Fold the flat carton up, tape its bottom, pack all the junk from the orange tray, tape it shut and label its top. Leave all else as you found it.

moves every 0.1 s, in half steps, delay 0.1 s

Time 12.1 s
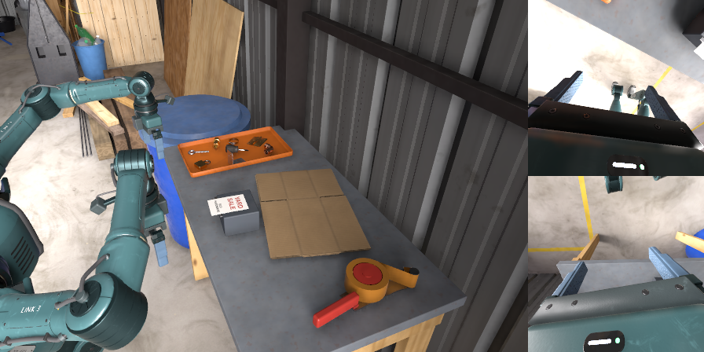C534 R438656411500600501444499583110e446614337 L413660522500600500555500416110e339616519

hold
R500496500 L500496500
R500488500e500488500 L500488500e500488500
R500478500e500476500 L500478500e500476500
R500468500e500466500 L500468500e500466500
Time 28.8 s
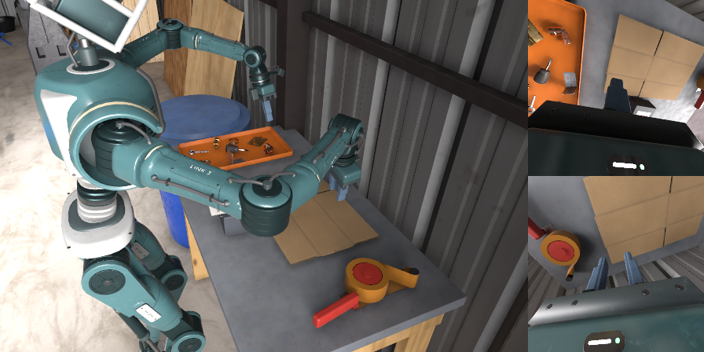C534 R548653456505597525463479590030e501605382 L506653559521597486537479410000e424587590

R500554500e500550500 L500556500e503552500
R500550500e500546500 L500548500e501546499
R500544500e500542500 L500542500e500542500
R500540500e500542500 L500540500e500542500
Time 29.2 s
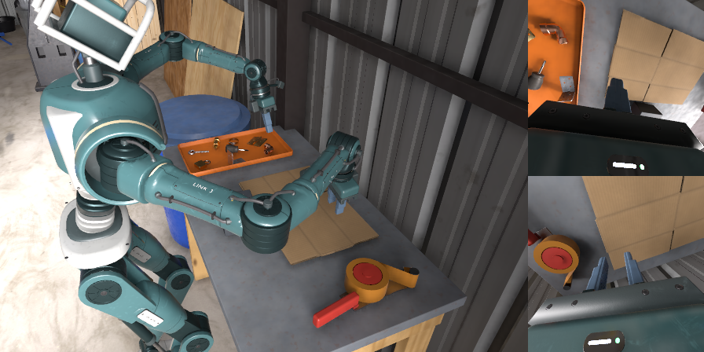C534 R548665456505597525463479590030e501615382 L506665559521597486537479410000e424597590

R500538500e500542500 L500538500e500542500
R500526500e501536501 L500526500e500536500
R500510500 L500512500
hold
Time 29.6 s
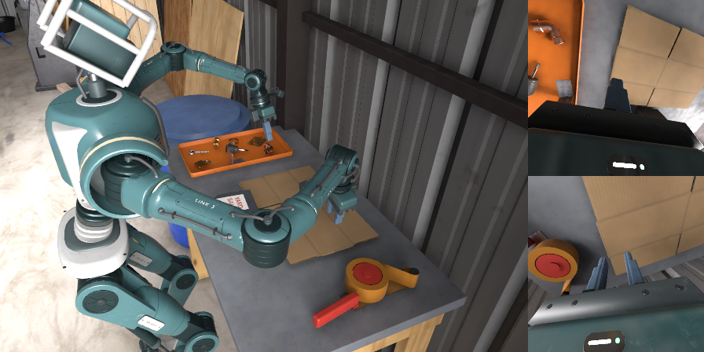C534 R548672456505597525463479591030e501624382 L506672559521597486537479410000e424606590

R500500500
hold
hold
R509550498491498508500 L504554502507500513500
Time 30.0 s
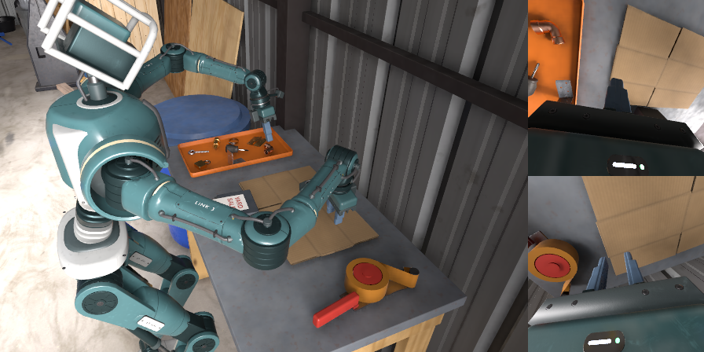C534 R548672456505597525463479590030e501624382 L506673559521597486537479410000e424606590

R520598495482494513500 L508604503512500525500
R521616497482494513500 L511624503512502527500
R516600496487496509500 L508606503508502520500e557544461
R506580497 L503584500505500512500
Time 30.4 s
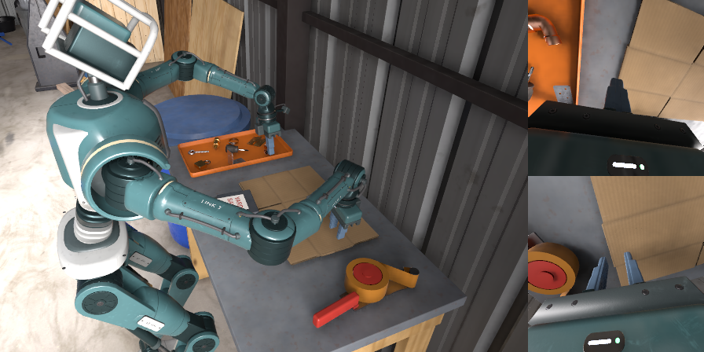C534 R552689455497599516462484591030e504630390 L508690560507599492539489408000e434613584

R503564500499498501500e502522520 L501564499
R500548500 L500546500
R500532500 L500528500
R500514500 L500512500
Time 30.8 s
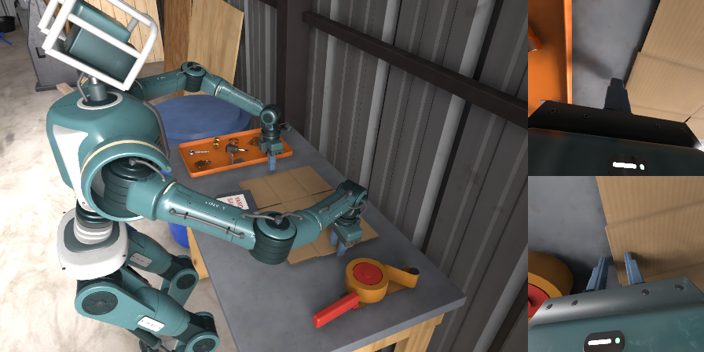C534 R552703455494599513461486591030e504635395 L508705560502600494539494408000e439620580

R500508500
hold
hold
L500504500
L501508501
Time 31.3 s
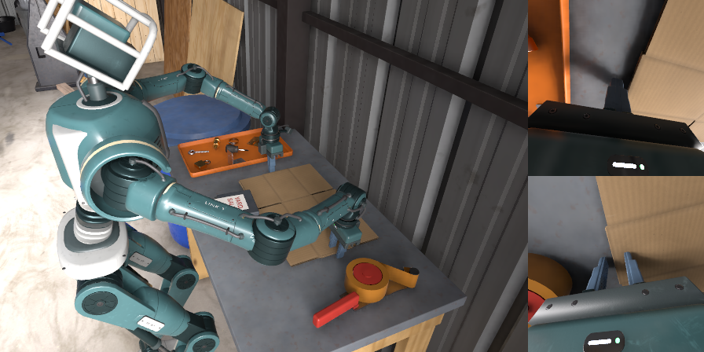C534 R552704455495599513461486591030e504636395 L508706559502600494539493408000e439621580

hold
hold
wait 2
R500502503 L503502497
R498496504 L503500494
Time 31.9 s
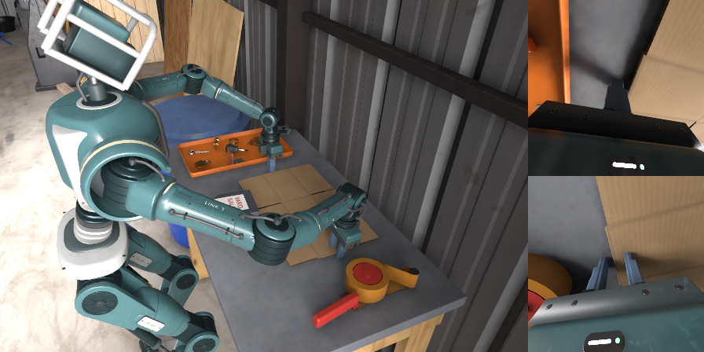C534 R552704455495599513461486591030e504636395 L508707560502600494539493408000e439622580

R497494511 L506500489
R495494515 L508500485
R492496518 L508500482
R491498519 L508500482
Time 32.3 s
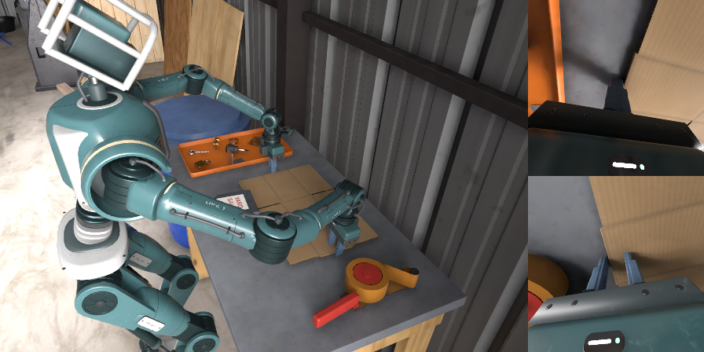C534 R551703457495599513461486591030e504636396 L509707557502600494539493408000e440622579

R494500514 L505500487
hold
R495500513501500501500
hold
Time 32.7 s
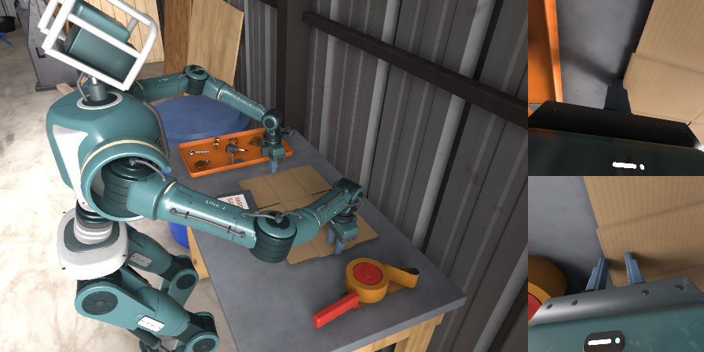C534 R551703458495599512461487591031e504636397 L509707557502600495540495408000e441622578

hold
R494488514 L506500486
R494474517
R493456520
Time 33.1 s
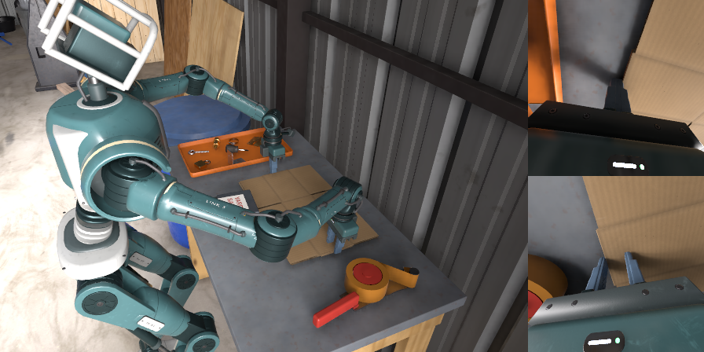C534 R551702458495599511462488592032e504635397 L509707557501600496540495408000e442622578

R492444521 L503498489
R489434526 L503498492
R487430531e508468506 L503498494
R486426538 L502498496
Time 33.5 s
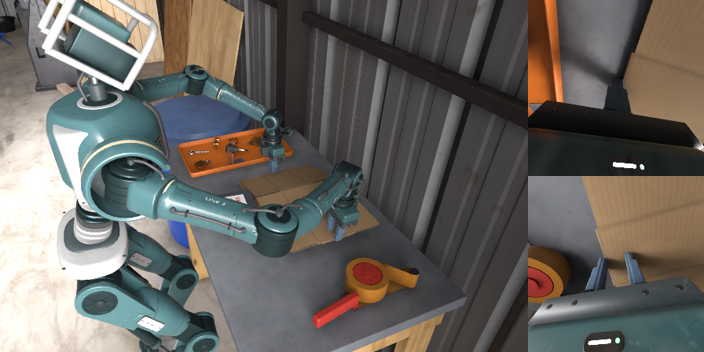C534 R550690460495599511462488592032e505631396 L509707557502600495539495408000e441622578

R484434536 L500498497
R489460526
hold
R497498506
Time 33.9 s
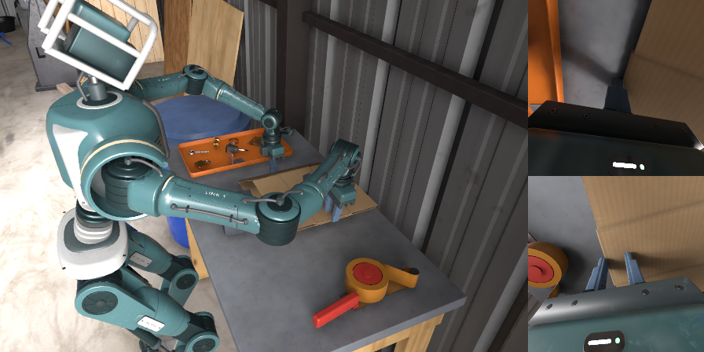C534 R548679466495599511461488591031e507626398 L509707557502600495539494408000e441622578

hold
R497494508 L503498494496500498500
R490474525 L503496494482500492500
R480450546 L503492492464500484500
R470440565 L505480487451500479500
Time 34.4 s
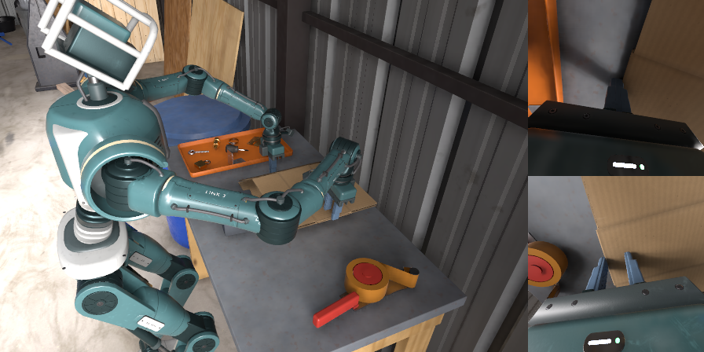C534 R548677467495599512462487591031e507625399 L509707557504599490539489409000e439623580

R467442576 L508466482446500476500e448524534
R464454585e509476560 L508460482449500477500
R462466586e507478567 L508460488454500480500
R464482585e503484565 L505466493465502486500
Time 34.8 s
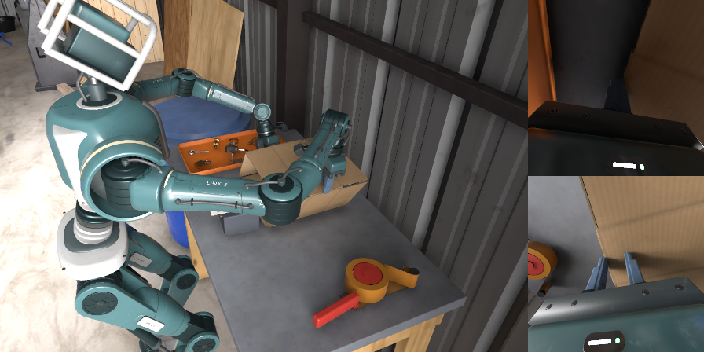C534 R542663481495599512462487591031e509619409 L509702556518588457535453419000e428628587

R465494578 L501472501476500489500
R472508561 L498480507486500494500
R480518543 L497488511
R488528522 L498494507
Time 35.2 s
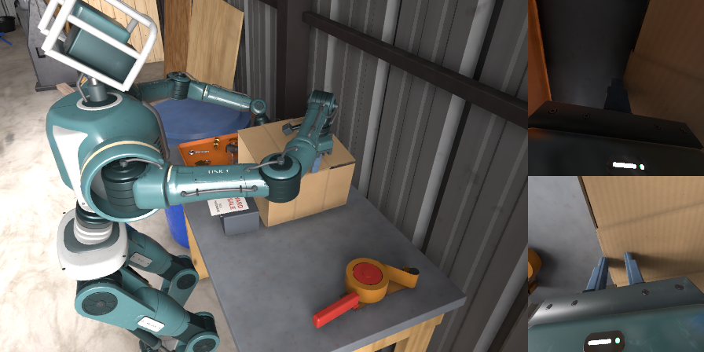C534 R535658497495599513461486591030e509616421 L509696556525577442530437429000e424631589

R495536507 L497490506496500498500
L470464511486498494500
L443438517474492486500
R499534499 L430440507468476477500
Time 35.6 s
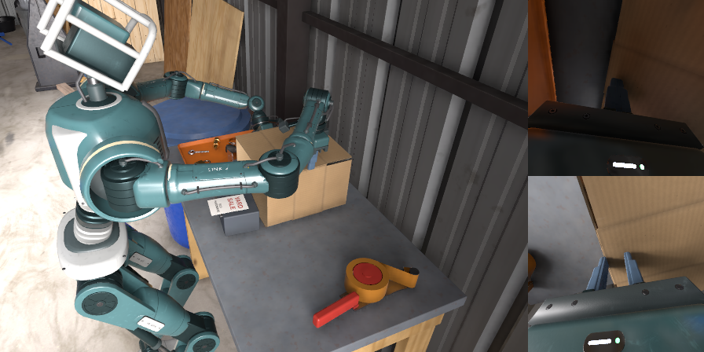C534 R534658500496599513461486591029e509616424 L506692557527574438529433432000e419631591

L430458486467460473500
L432470470466450472500
L438476468466448472500
L456484478477464481500
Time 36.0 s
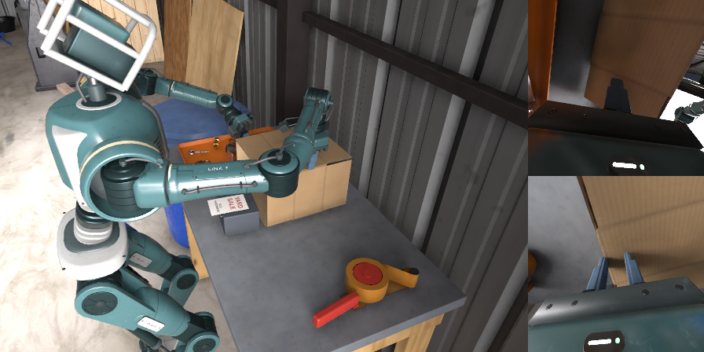C534 R534658500495599513461487591030e509616424 L491681556556551435529414458000e389630598

L476494489488480490500
L490496493493488493500
L490498493493490493500
L489498494493490495500
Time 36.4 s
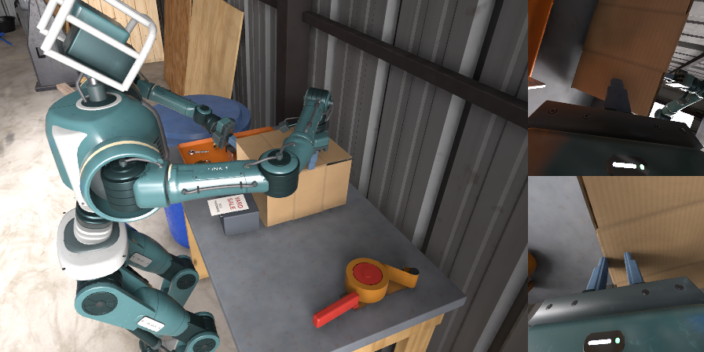C534 R534658500495599512461487591030e509616424 L484679552573536443526407474000e376629597

L489498491493490495500
L490498493495490494500
L489498494495490494500
L489496491492490494500
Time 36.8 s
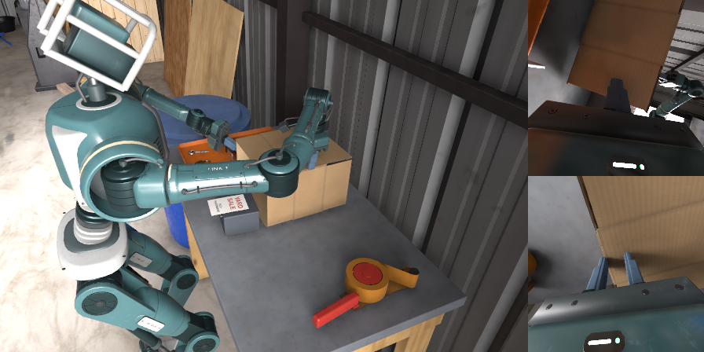C534 R534658500495599512461487591030e509616424 L481678551579531447523405480000e370632595

L490498493492488494500
L496498484492488494500
L507498469493486493500e484550477
L523498457496490496500e508548485
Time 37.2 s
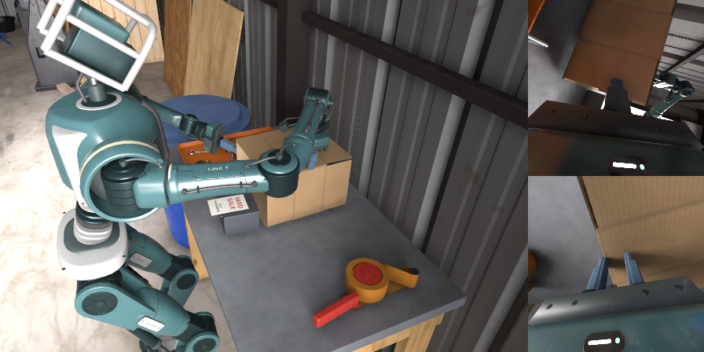C534 R534658500495599512461487591030e509616424 L479677548585524452520403487000e364638592

L533502451
L542508451
L547518457
L554524467
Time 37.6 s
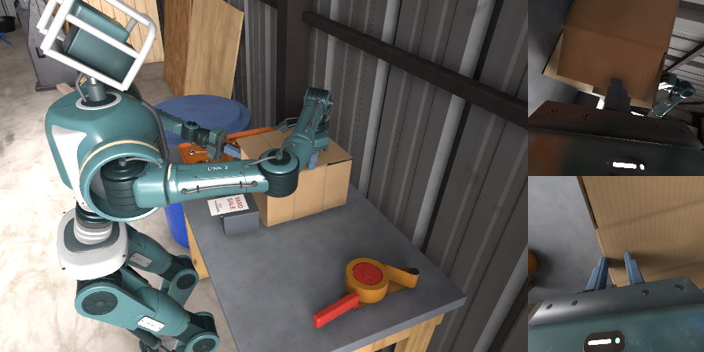C534 R534658499496599512461487591030e509616424 L484677538587521456518402490000e370646591

L559526476
L564524487
L568520500
L569512513
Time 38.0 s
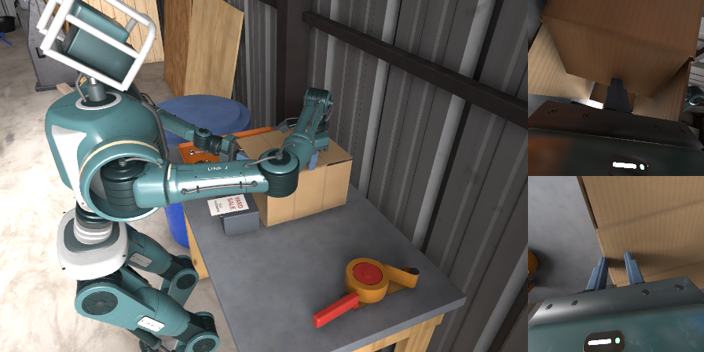C534 R534658499496599512461487591030e509616424 L496680533587520456518402490000e384651591

L564508523
L543504520
L519502512
L505504506500498500500
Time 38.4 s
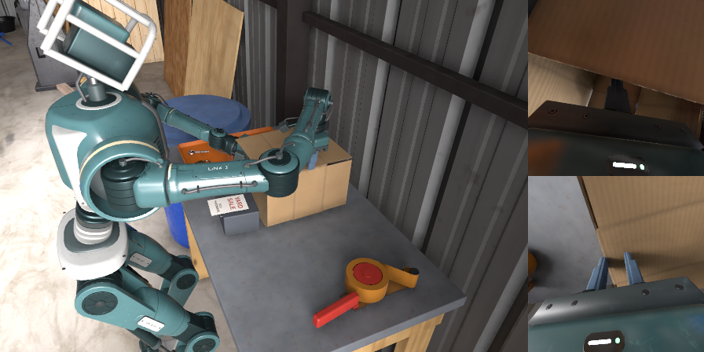C534 R534658500496599512461487591030e509616424 L508681535587521455519402490000e394651590

hold
hold
R500524497500500503530 L453498511499500501540
R499516496 L406494516499500501540
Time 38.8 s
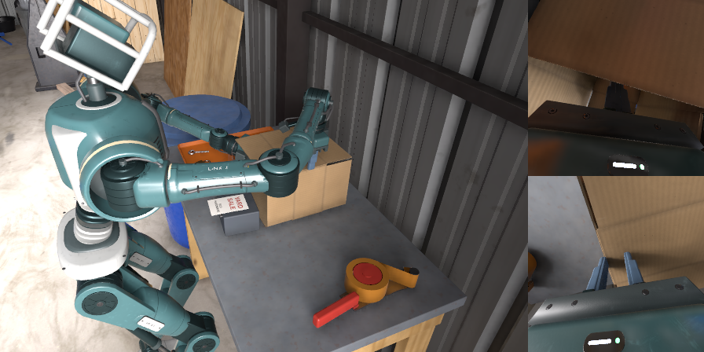C534 R534658500496599512461487591030e509616424 L508682535587521456518402490000e394651590

R500508497501500501500 L397492518500500500540
R500504497504500502500 L416492515501500499540
R502498493510500505500 L427492512500502500540
R506494483519500509500 L442490523499508499532e423506475
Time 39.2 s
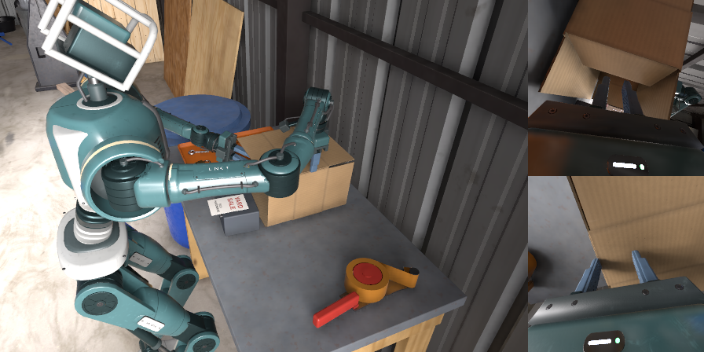C534 R534658500495599513461486591059e509616424 L489680539587521456519402490028e374649590

R511494474533500516500 L460488536497512497500
R514496465547500522500 L488492549496516496500
R515502460560500527500 L515488554493522493500e512542481
R507516461564502528500 L537490555490528493500
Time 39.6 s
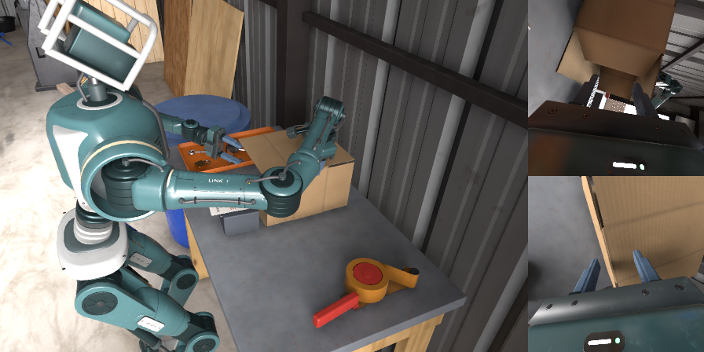C534 R535656495485592535463462585060e509622411 L480677546584519449516402490060e362650586

R499528466564502528500 L549492547490532493500
R490540471565500527500 L560494542491536490500
R487548477564502525500e454584447 L564496534489538488500
R485552487564506525500 L558498525491534490500
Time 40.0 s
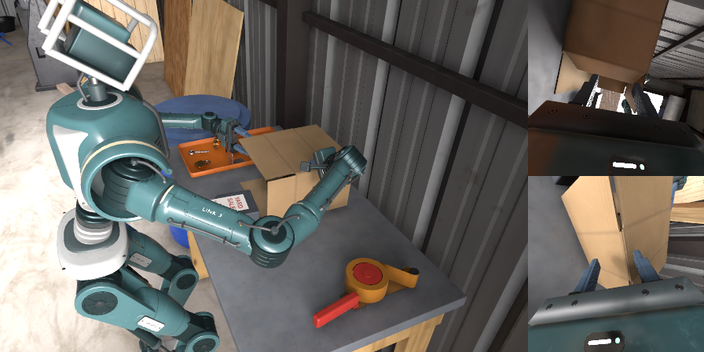C534 R535662487468561573476421556060e502639393 L490675557570509430507400495060e378662583

R485550495564512523500 L546498515493528493500
R487546507561522520500 L528500498497516497500
R490540512554528518500 L515500489499506499500
R494524508532518511500 L506500492
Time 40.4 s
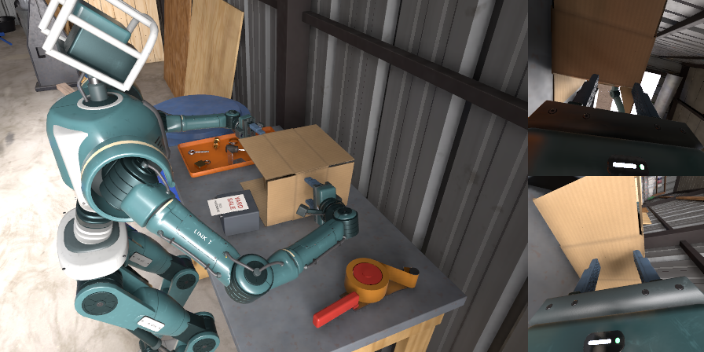C534 R533672485470515594494401514060e490659387 L501675560555501416500400499060e400665581

hold
L500502500
hold
hold
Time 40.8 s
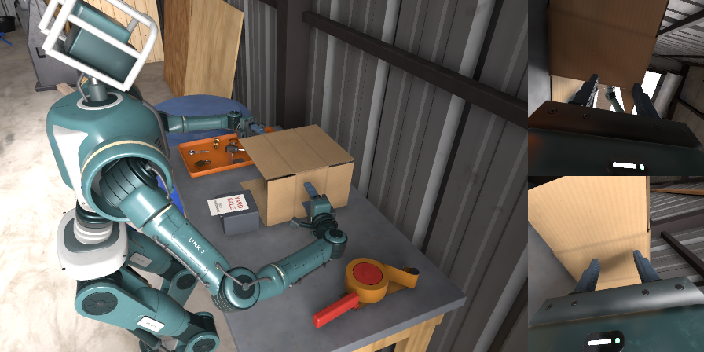C534 R532675486477500597500400500060e485665388 L501675559554500416500400500060e401665580

hold
R499500501
R499498501
hold
hold
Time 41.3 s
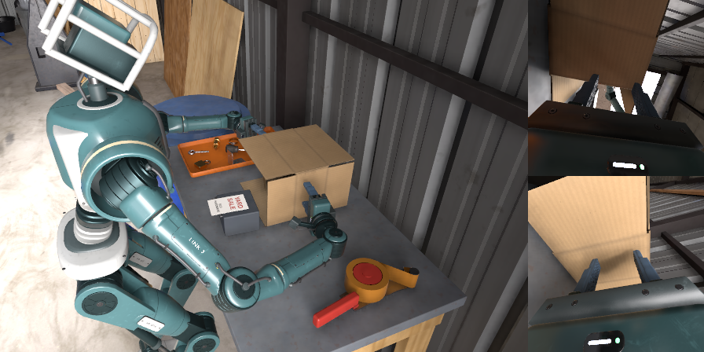C534 R532675487477500597500400500060e485665388 L501675559555500416500400500060e401665580

R499500501500502500500 L503500497
R493500510500506500500 L516500488500506500500
R486502518500508500500 L529500479500510500500
R486502523500506500500 L525500474
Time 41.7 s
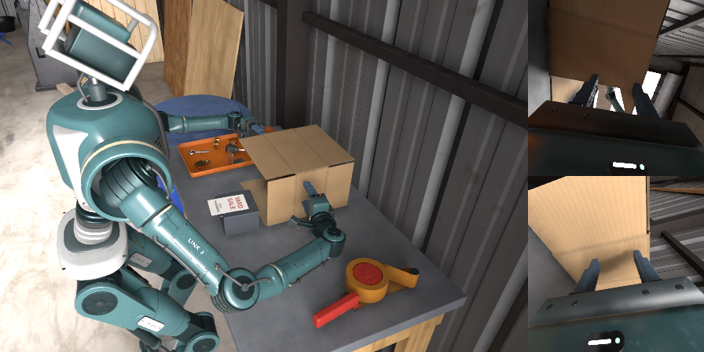C534 R531674488479500598500400500060e484666387 L503675558553500415500400500060e403665580

R489500524 L514500477
R492500515 L505502487
R495500507500500500500 L502502493
hold
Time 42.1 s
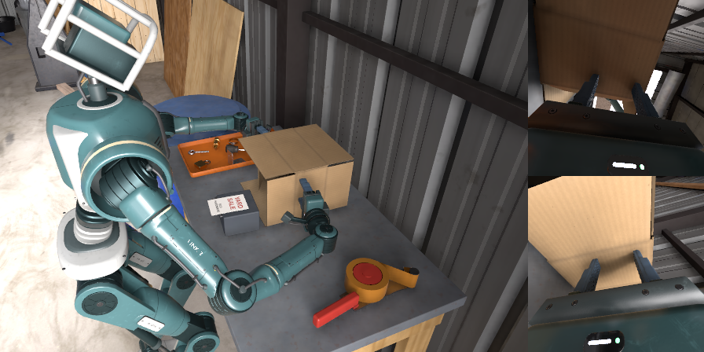C534 R530675491482500598500400500060e483667388 L506675554551500414500400499060e407666578

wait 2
R497500508 L502502490
R497500511 L503502489
R494502514 L503502486
L505502485
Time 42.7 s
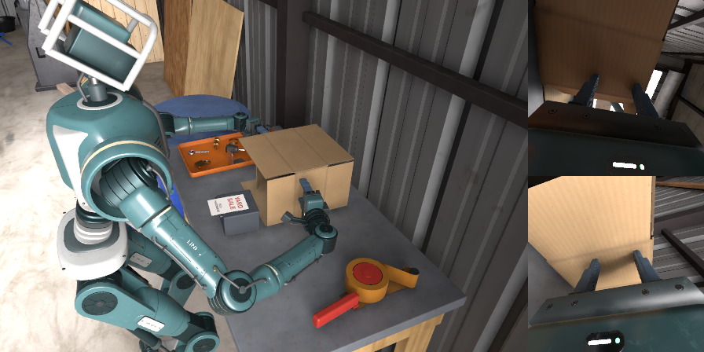C534 R530675491482500598500400500060e483667388 L506675554551500414500400499060e407666578

R492490512 L505490485
R494466511 L503468486
R494452511 L502450487500502500500
R492450512 L503448486500502503500
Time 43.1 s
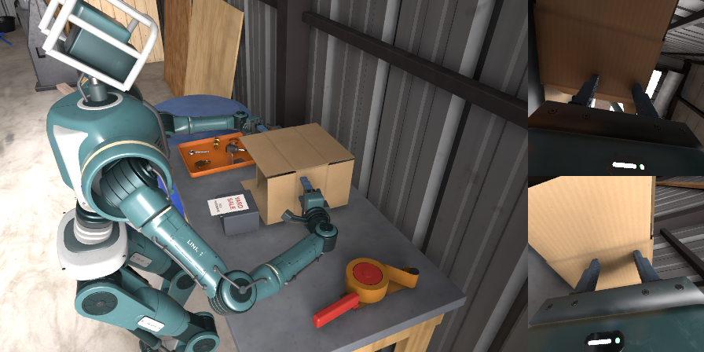C534 R530672491482499598501400499060e483667387 L506672554551500414500400500060e407665579

R494444514494498508500 L503442486497500508500
R496428517491496522500 L502426485492498521500
R496424517486496532500 L502422485489496532500
R498432518484496536500 L502430485486496535500
